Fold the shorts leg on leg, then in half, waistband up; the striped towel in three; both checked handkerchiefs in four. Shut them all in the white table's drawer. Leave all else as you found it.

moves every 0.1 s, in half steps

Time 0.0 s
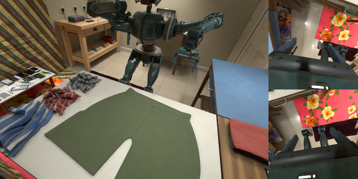C538 R486577479500600500409500541110e432536529 L591597433500600500409500540110e643533486

hold
B504501503
B514502510
B528505520
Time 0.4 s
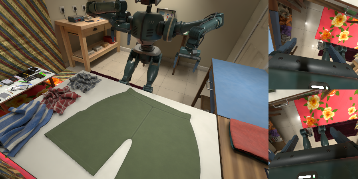C538 R487577475500600499408500539110e432536526 L593597431500600500408500539110e644533485

B542507529
B553510536
B560511541
B563512544
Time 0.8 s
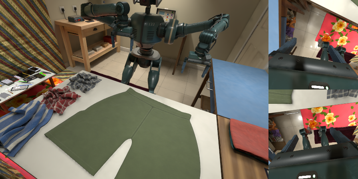C538 R492577448500600499404500529110e432536495 L602597414500600500404500529110e647533475

B561512543
B556511539
B548509533
B537507526
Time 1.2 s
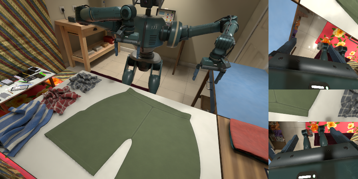C538 R501577420500600500402500519110e436536459 L614597399500600500402500518110e652533464

B523504516
B509502507
hold
B500500500
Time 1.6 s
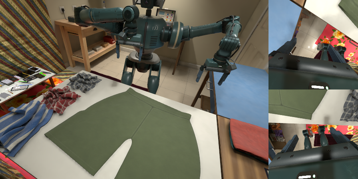C538 R503577416500600500401500517110e438536450 L617597397500600500401500516110e653533461

B502500501
B504500503
B505501504
B506501504
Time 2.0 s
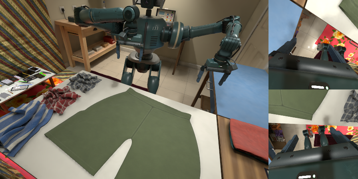C538 R504577414500600499401500516110e438536448 L617597396500600500401500515110e654533461

B507501504
B508501505
B509501506
B509501507
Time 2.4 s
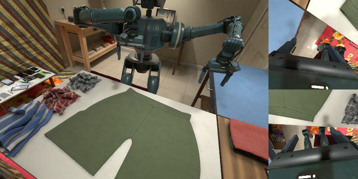C538 R505577410500600500401500515110e439536444 L619597394500600500401500514110e654533460

B510502507
B510502507
B510502507
B511501507
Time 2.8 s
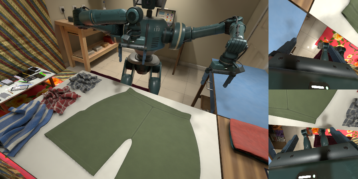C538 R508577405500600500401500513110e441536438 L622597392500600500401500512110e655533458

B511502507
B511502508
B511502508
B511501508
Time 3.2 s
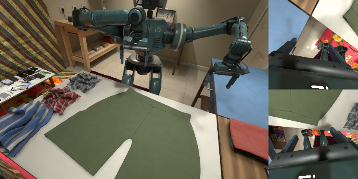C538 R510577400500600500401500510110e442536431 L625597389500600500400500510110e657533456

B511501507
B510502507
B510502507
B509502507
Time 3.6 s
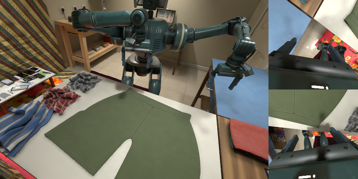C538 R512577396500600500400500509110e444536424 L627597387500600500400500508110e658533454

B509501506
B508501505
B508501505
B507501505
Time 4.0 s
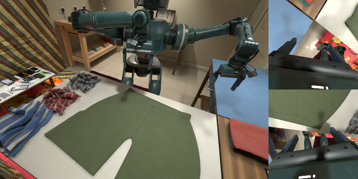C538 R514577392500600500400500507110e446536419 L629597385500600500400500506110e659533453

B506501504
B504501503
B503501502
B502500502
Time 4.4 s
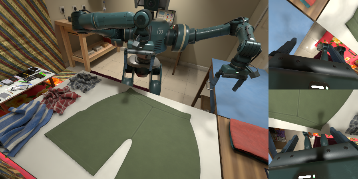C538 R515577390500600500400500506110e447536417 L630597384500600500400500505110e660533452

hold
B501500501
hold
B502501501
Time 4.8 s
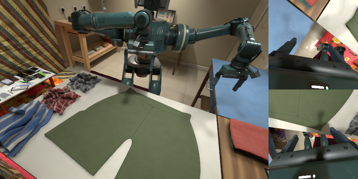C538 R516577389500600500400500506110e447536416 L630597383500600500400500505110e660533452

B503501502
B504500503
B504500503
B505501503
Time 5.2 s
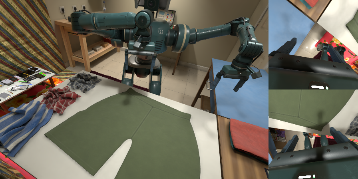C538 R516577388500600500400500505110e447536414 L631597383500600500400500504110e660533451

B505501503
B505501504
B505501503
B505501503
